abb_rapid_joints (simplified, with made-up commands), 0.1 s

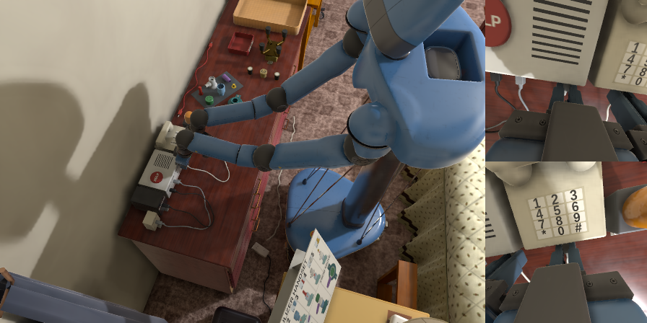R joints -21 45 49 -8 -80 31, 702 -14 50, 27 -4 -96, -17 -99 0, 13. L joints -11 47 45 0 -81 1, 717 89 48, 18 -4 -98, -18 -98 0, 13. Torso joints 629. Base. Camera 335 838 1470, 8 -48 -87, -99 -12 -3
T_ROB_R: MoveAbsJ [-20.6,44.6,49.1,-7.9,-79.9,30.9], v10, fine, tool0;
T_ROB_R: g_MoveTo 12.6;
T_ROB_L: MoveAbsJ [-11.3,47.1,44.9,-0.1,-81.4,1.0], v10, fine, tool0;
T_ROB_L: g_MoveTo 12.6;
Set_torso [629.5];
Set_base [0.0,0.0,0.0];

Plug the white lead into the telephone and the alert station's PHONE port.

T_ROB_R: MoveAbsJ [-20.7,44.0,50.1,-8.6,-79.5,31.3], v40, fine, tool0;
T_ROB_R: g_MoveTo 25.6;
T_ROB_L: MoveAbsJ [-11.3,46.4,45.9,0.0,-80.6,0.9], v40, fine, tool0;
T_ROB_L: g_MoveTo 25.6;
Set_base [0.8,-0.1,0.0];
